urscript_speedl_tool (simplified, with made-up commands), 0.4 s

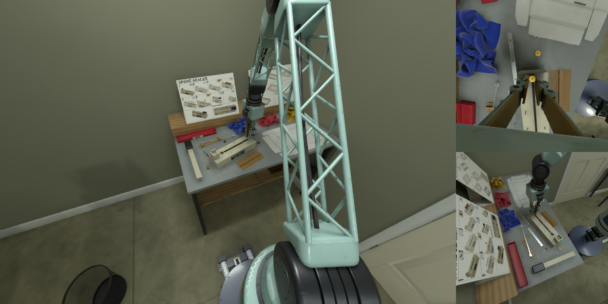R 144 692 846, -1 100 1, 43 1 -90, 18. Camera 792, 0 71 70, 100 0 0

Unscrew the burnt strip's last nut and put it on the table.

speedl(in_tool([0.002, 0.008, 0.000, -0.01, 0.01, -1.00]), a=5)
rq_move(255)
